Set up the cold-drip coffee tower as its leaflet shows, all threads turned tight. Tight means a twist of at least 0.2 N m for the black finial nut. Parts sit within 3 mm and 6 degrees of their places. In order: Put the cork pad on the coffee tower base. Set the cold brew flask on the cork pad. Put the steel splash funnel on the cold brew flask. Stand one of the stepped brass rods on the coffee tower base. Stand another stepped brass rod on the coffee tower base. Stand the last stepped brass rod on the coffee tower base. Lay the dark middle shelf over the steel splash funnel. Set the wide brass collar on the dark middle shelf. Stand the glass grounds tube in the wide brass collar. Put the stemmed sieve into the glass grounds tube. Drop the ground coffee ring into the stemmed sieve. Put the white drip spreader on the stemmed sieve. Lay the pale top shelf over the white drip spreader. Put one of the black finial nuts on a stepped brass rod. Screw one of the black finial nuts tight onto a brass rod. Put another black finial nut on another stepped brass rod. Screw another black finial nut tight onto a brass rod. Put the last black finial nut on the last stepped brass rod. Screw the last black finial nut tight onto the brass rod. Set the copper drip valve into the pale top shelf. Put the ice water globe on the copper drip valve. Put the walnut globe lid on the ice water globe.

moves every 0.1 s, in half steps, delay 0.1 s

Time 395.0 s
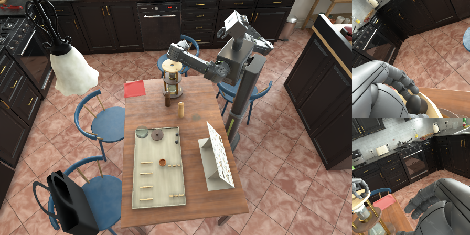C554 R597767657447550432421500562027t513520605i518559606m503559606r489560602l477561592e690774625 L500792616500600500580500440031t514483605i520439606m505440605r492465551l482466545e501715535

Lt499499500r500502503l500500501
Lr500501503l500500501
L502496496t499502500i500498500m500497500l500500501
L500478496502500500500t500504500i500496500m500495500l500500501
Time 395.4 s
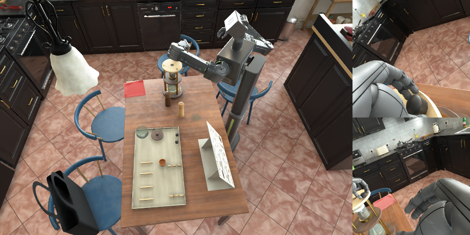C554 R597767657447550432421500562027t513520605i518559606m503559606r489560602l477561592e690774625 L500792616500600500582500443030t513482605i520439606m505439605r492467554l482467548e501715536

L496456490504502498500t500504500m500496500l500500501
L484438472514508496500r500500501l500500501
L472432452524514492500e483478394
L462434434534518488500l501500501
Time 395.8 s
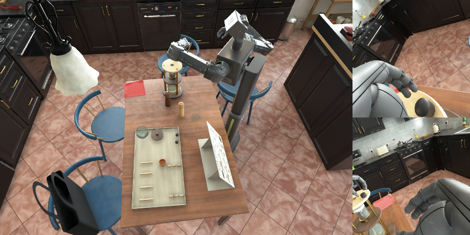C554 R598767658447550432421500562027t513520605i518559606m503559606r489560602l477561592e690774625 L499786615501600502581500441038t513486605i520435606m505435605r492467555l482467549e501712531

L460442424538522486500
L463458418540522484500
L467476414540522486500
L475502408538524484500
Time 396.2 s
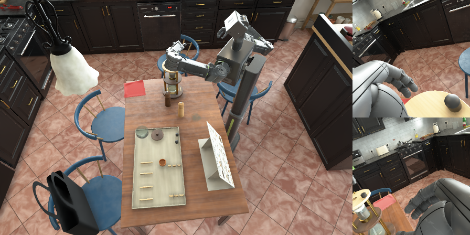C554 R597767657447550432421500562027t513520605i518559606m503559606r489560602l477561592e690774625 L493776604510597522574508433039t513486605i520435606m505435605r492467556l482467550e497713506

L483524404536524484500
L489542402534524484500e531574376
L493552404534522484500e537576390
L493556408532520484500e541584404
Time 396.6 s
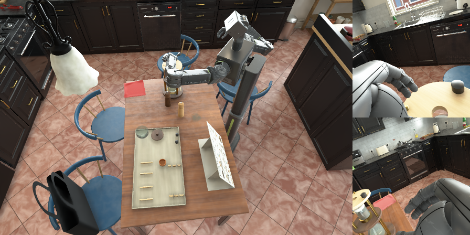C554 R597767657447550432421500562027t513520605i518559606m503559606r489560602l477561592e690774625 L489778588524588540565517425039t513486605i520435606m505435605r492467556l483467550e500724481

Re502498500 L493552416528516486500e543590418
Re502498500 L493550422526516488500e546590432
L493554414522518490500
L495562402520518492500
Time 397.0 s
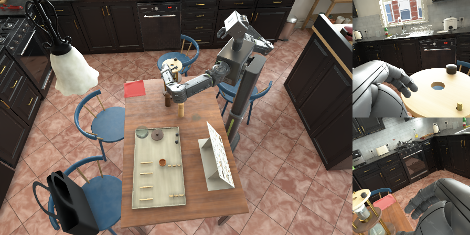C554 R597767657447550432421500562027t513520605i518559606m503559606r489560602l477561592e690774626 L488787574537578551558524422039t513486605i520435606m505435605r492467556l483467550e507739465

L495570394514518496500
L497576392508516498500
L497582396504516500500
L497584402502514500500
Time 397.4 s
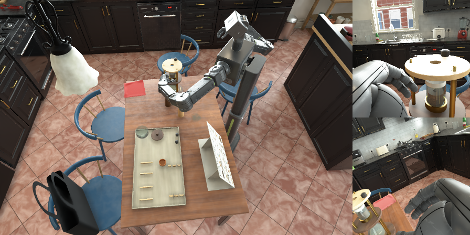C554 R597767657447550432421500562027t513520605i518559606m503559606r489560602l477561592e690774626 L487799556545572554551529419039t513486605i520435606m505435605r492467556l483467550e515747457

L497590408500514500500
L499596408498516500500
L499602412498516500500e510562508
L499606414498518500500e514576514
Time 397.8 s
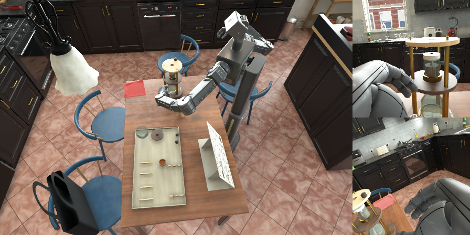C554 R597767657447550432421500562027t513520605i518559606m503559606r489560602l477561592e690774626 L486814540549571550544530415039t513486605i520435606m505435605r492467556l483467550e518753455

L499612418498516500500e516588522
L501614420494514504500e518588526
L503614422486512512500e522580524
L506612424478508520500e524560516
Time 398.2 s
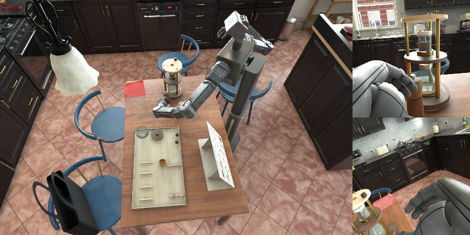C554 R597767657447550432421500562027t513520605i518559606m503559606r489560602l477561592e690774626 L485833525553572545535530411039t513486605i520435606m505435605r492467556l483467550e521767458

L508610422472506528500
L511604420468504532500
L521592418466504534500
L533574412466502536500
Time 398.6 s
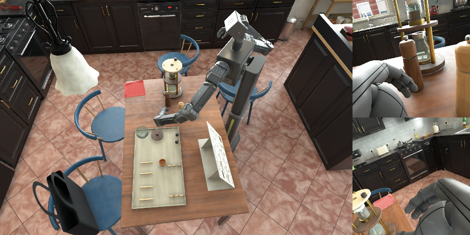C554 R597767657447550432421500562027t513520605i518559606m503559606r489560602l477561592e690774626 L485852511544584533528522407039t513486605i520435606m505435605r492467556l483467550e525775459

L547552408468502538500
L561532404472502540500e556448434
L567516406474504538500e564444434
L569508410476504536500e570450440
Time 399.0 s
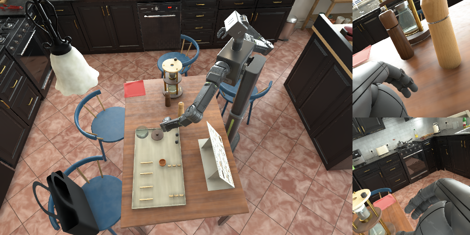C554 R597767657447550432421500562027t513520605i518559606m503559606r489560602l477561592e690774626 L491863494523596516524510403039t513486605i520435606m505435605r492467556l483467550e532770451

L562506420478502530500e570458452
L550504436482502524500e562478466
L534504454488502516500e550490478
L518502476e528498490
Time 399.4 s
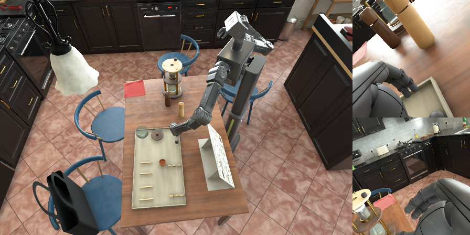C554 R598767657447550432421500562027t513520605i518559606m503559606r489560602l477561592e690774626 L501865479504600503521502402039t513486605i520435606m505435605r492467556l483467550e543763442

L508502490
hold
hold
hold
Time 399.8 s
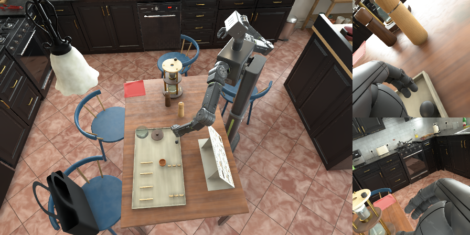C554 R597767657447550432421500562027t513520605i518559606m503559606r489560602l477561592e690774626 L503865476500600501520501402039t513486605i520435606m505435605r492467556l483467550e547762440

hold
hold
L500500502
L500500504
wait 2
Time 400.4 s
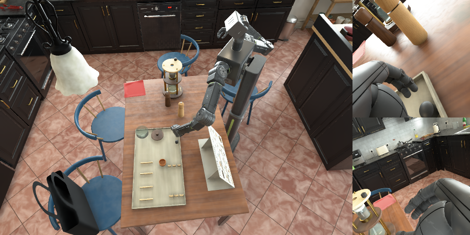C554 R597767657447550432421500562027t513520605i518559606m503559606r489560602l477561592e690774626 L503865477500600501520500402039t513486605i520435606m505435605r492467556l483467550e547762440

hold
L500518500498498500500
L500538500
L498546500
L500540502
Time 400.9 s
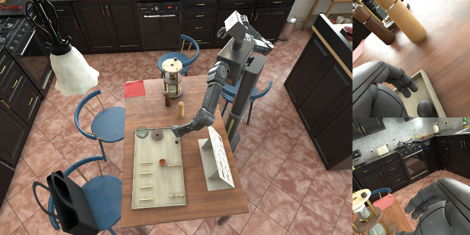C554 R598767657447550432421500562027t513520605i518559606m503559606r489560602l477561592e690774626 L503868477500600500521500402039t513486605i520435606m505435605r492467556l483467550e547765441

L500524502
hold
hold
L500500500
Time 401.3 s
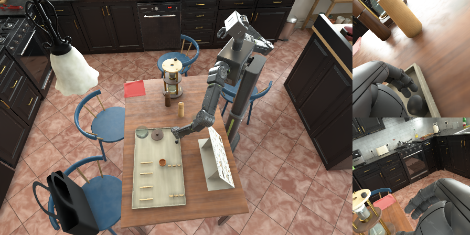C554 R597767657447550432421500562027t513520605i518559606m503559606r489560602l477561592e690774626 L503873477500600500521500402039t513486605i520435606m505435605r492467556l483467550e548771444

hold
Lt500497500i500504500m500503500
Lt500495500i500506500m500505500
Lt500495500i500506500
Lt500495500i500507500m500505500
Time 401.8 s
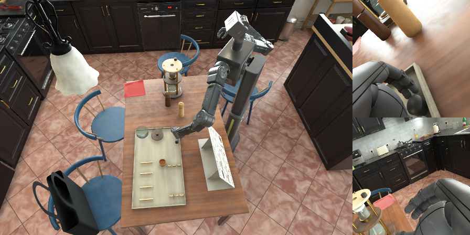C554 R597767657447550432421500562027t513520605i518559606m503559606r489560602l477561592e690774626 L503873477500600500521500402032t513483605i520439606m505438605r492467556l483467550e548771444

Lt500495500i500507500m500505500
Lt500495500i500507500m500505500
Lt500495500i500507500m500505500
Lt500500499i499502499m500505500
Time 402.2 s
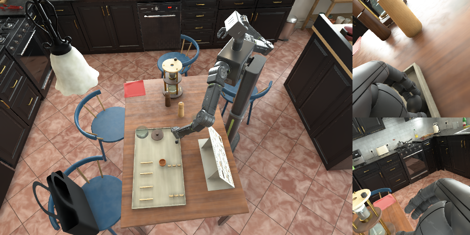C554 R597767657447550432421500562027t513520605i518559606m503559606r489560602l477561592e690774626 L503873477500600500521500402021t513479605i521446606m505444605r492467556l483467550e548771444

Lm500505500
Lt500494498i499505498m500501499
Lt501487498i499507499m500501499r500500498l500500499
Lt500488498i500506499l500500498
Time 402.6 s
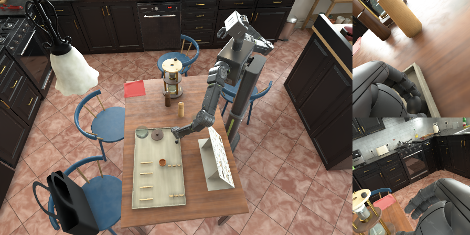C554 R597767657447550432421500562027t513520605i518559606m503559606r489560602l477561592e690774626 L503873477500600500521500402020t513480604i520448605m505446605r492467556l483467550e548771444

Lt501490498m500502499r500500497
Li499506498m500504498l500500498
Lr500500497l500500498
hold
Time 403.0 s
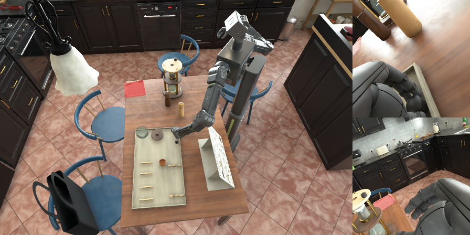C554 R597767657447550432421500562027t513520605i518559606m503559606r489560602l477561592e690774626 L503873477500600500521500402019t512478604i521448606m505446605r492467553l482467547e548771444

Lr500500498l500500498
Lt501490498r500500498
L500496500r500500498l500499498
L500476500t502489498
L500454500502500498500r500499498l500499498
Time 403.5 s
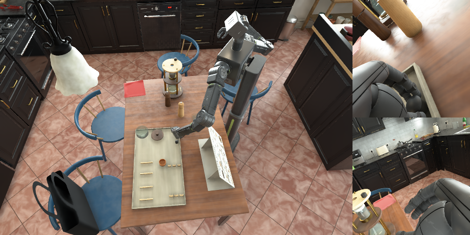C554 R597767657447550432421500562027t513520605i518559606m503559606r489560602l477561592e690774626 L503873477500600500521500402019t512478605i521448606m506446605r492467550l482466545e548770444

L496432508504498486500i499506498e486444482
L490418520506496474500t501488497i499507498m499504499l500499499e472446488
L480414546510496464500r499499499e458452498
L472418568512496458500e446464510
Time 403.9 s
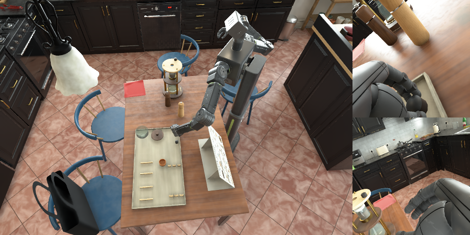C554 R598767657446550432421500562027t513520605i518559606m503559606r489560602l477561592e690774626 L502863478506600501522500402018t513478605i521448606m505446605r492466548l482465543e546762441

L467420586512494456500i498507498m500505498e434476520
L463422594512494456500e434484526
L463422596512494456500
L463420598514494458500t502489497r500499499
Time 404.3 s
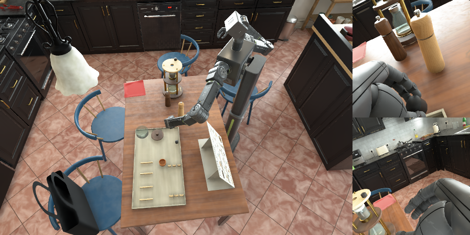C554 R597767657446550432421500562027t513520605i518559606m503559606r489560602l477561592e690774626 L498849492531595508525500403018t512477605i520448606m505446605r491465547l482465543e535757444

L465420600512494462500
L469420602512494468500
L475418602508494478500
L481418604506494490500
